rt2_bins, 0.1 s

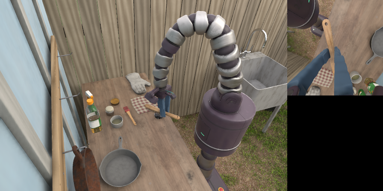R 347 -133 1086, -8 15 -99, 83 55 1, 20. Camera 718 632 1967, -23 -72 -65, -95 30 0

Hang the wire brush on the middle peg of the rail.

0 132 130 140 133 131 114 255
